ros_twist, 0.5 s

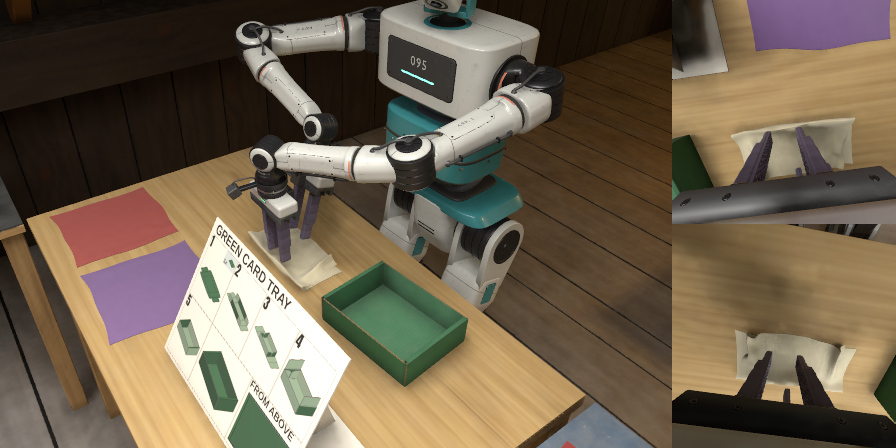R 404 -105 47, 27 0 -96, 4 100 2, 44. L 491 -63 50, -4 -1 -100, -5 -100 1, 44. Base. Camera 1053 871 920, -50 -64 -59, -79 62 0

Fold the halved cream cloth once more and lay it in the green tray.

right_twist: {linear: {x: 0.004, y: 0.040, z: -0.044}, angular: {x: -0.02, y: 0.00, z: 0.00}}
right_gripper: {position: 0.044}
left_twist: {linear: {x: 0.006, y: -0.041, z: -0.056}, angular: {x: 0.03, y: 0.01, z: 0.00}}
left_gripper: {position: 0.044}
cmd_vel: {linear: {x: 0.000, y: 0.000}, angular: {z: 0.000}}
